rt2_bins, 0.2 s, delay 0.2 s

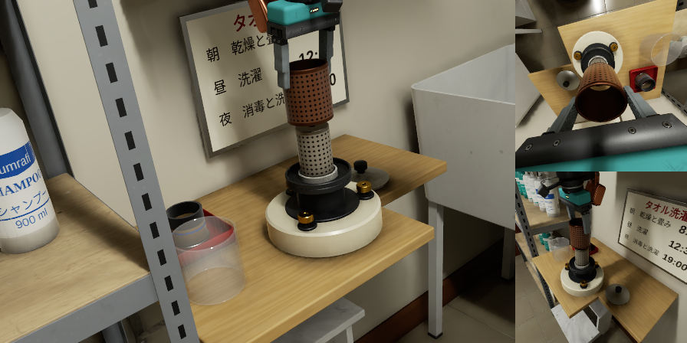R 702 68 296, 15 0 -99, 7 100 1, 79. Camera 59 667 518, 74 -54 -40, -64 -75 -16

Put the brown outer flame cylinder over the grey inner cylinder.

0 128 128 128 128 128 128 101
